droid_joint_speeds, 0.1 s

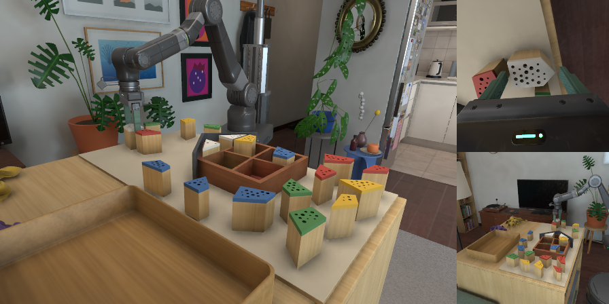R joints 16 44 66 0 70 17, 610 -220 90, 1 0 -100, -55 -84 0, 94. Torso joints 433. Base. Camera 1394 466 354, -87 -35 -35, -38 93 2

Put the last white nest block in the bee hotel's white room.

[0.00, 0.00, 0.00, 0.00, 0.00, 0.00, 0.51, 0.000, 0.000, 0.000, 0.00]
